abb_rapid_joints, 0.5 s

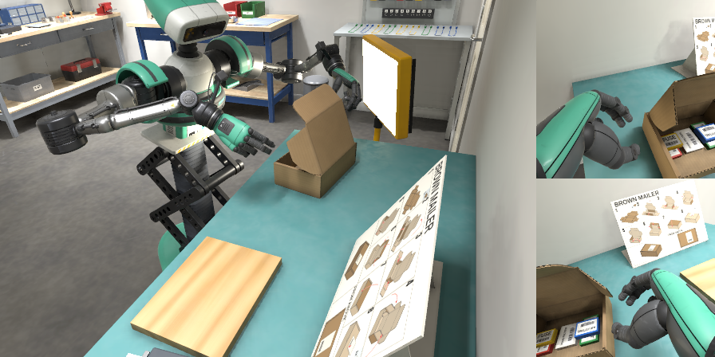R joints 95 83 -75 134 57 -49 107, 521 -179 165, 34 66 -67, 90 -44 3, 34, tips 15 22 124, 24 71 126, 6 71 125, -10 40 66, -21 39 59. L joints 52 62 -24 114 75 -61 53, 562 196 154, 11 -61 -78, -99 -7 -8, 34, tips 15 -22 125, 24 -71 125, 6 -71 125, -10 -40 66, -21 -39 59. Torso joints 189. Base. Camera 1082 -893 616, -52 67 -53, 81 59 -5
T_ROB_R: MoveAbsJ [94.7,83.0,-75.4,134.3,56.6,-49.3,106.6], vmax, fine, tool0;
T_ROB_R: g_MoveTo 34.4;
T_ROB_R: Set_thumb [14.9,21.9,124.2];
T_ROB_R: Set_index [24.0,71.2,125.7];
T_ROB_R: Set_middle [6.4,71.5,125.4];
T_ROB_R: Set_ring [-10.0,40.4,66.4];
T_ROB_R: Set_little [-21.2,39.3,59.4];
T_ROB_L: MoveAbsJ [52.1,62.3,-24.0,114.3,74.5,-61.5,52.9], vmax, fine, tool0;
T_ROB_L: g_MoveTo 34.3;
T_ROB_L: Set_thumb [15.1,-21.8,124.7];
T_ROB_L: Set_index [24.0,-71.2,125.2];
T_ROB_L: Set_middle [6.4,-71.0,125.4];
T_ROB_L: Set_ring [-9.5,-40.1,65.8];
T_ROB_L: Set_little [-21.4,-38.9,59.3];
Set_torso [189.4];
Set_base [0.0,0.0,0.0];

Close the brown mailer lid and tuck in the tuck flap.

T_ROB_R: MoveAbsJ [92.2,81.4,-76.2,134.0,47.4,-48.6,117.3], vmax, fine, tool0;
T_ROB_R: g_MoveTo 34.3;
T_ROB_R: Set_thumb [14.8,22.1,124.2];
T_ROB_R: Set_index [24.2,71.6,125.9];
T_ROB_R: Set_middle [6.3,71.5,125.4];
T_ROB_R: Set_ring [-10.1,40.5,66.0];
T_ROB_R: Set_little [-20.9,39.2,59.3];
T_ROB_L: MoveAbsJ [44.4,65.0,-22.5,130.5,50.6,-63.5,92.5], vmax, fine, tool0;
T_ROB_L: Set_thumb [15.1,-21.8,124.2];
T_ROB_L: Set_index [23.9,-71.3,125.1];
T_ROB_L: Set_middle [6.4,-70.4,125.1];
T_ROB_L: Set_ring [-10.0,-39.9,65.4];
Set_base [0.1,0.0,0.0];
